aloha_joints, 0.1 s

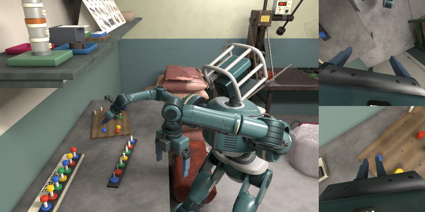R joints 93 105 -85 112 -126 86 71, 340 -639 94, 26 -60 -76, -91 -42 1, 21. L joints 124 12 -101 67 -58 100 -125, 492 43 232, 0 0 -100, 0 100 0, 110. Torso joints 237. Base. Camera 1004 509 752, -64 -66 -40, -72 70 0
[2.158, 0.204, -1.764, 1.166, -1.018, 1.739, -2.188, 1.00, 1.624, 1.835, -1.482, 1.961, -2.206, 1.492, 1.246, 0.19, 0.237, 0.000, 0.000, 0.000]

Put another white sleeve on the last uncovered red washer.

[2.156, 0.206, -1.765, 1.172, -1.019, 1.735, -2.186, 1.00, 1.670, 1.862, -1.531, 1.837, -2.233, 1.442, 1.177, 0.19, 0.239, 0.000, 0.000, 0.000]
